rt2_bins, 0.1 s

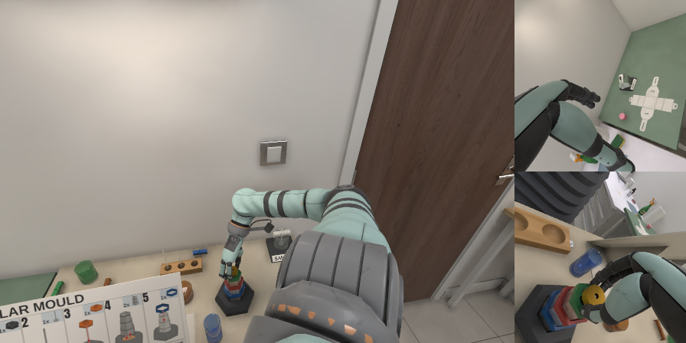R 263 -472 142, 0 0 -100, 14 99 0, 25, tips 13 20 105, 20 57 106, 6 59 106. L 307 468 597, 0 0 -100, -100 0 0, 81, tips 13 10 103, 18 -89 104, 3 -90 105. Base. Head -67 33. Camera 26 -83 788, 32 -77 -55, -92 -39 0

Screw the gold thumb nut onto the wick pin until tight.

0 128 128 128 128 128 128 223 128 132 127 127 127 127 128 126 127 128 128 128 128 128 128 0 128 128 128 128 128 128 128 128 128 128 128 128 128 128
